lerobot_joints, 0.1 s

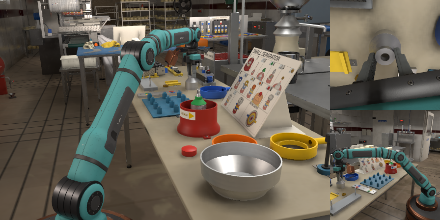R joints -28 40 51 0 90 -146, 917 449 71, 0 0 -100, -11 -99 0, 38. Camera -234 -986 445, 53 79 -30, 83 -56 -3
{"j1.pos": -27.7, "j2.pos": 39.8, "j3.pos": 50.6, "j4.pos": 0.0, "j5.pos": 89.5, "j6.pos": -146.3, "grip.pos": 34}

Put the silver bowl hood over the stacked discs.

{"j1.pos": -27.7, "j2.pos": 39.8, "j3.pos": 49.0, "j4.pos": 0.0, "j5.pos": 91.1, "j6.pos": -146.3, "grip.pos": 25}
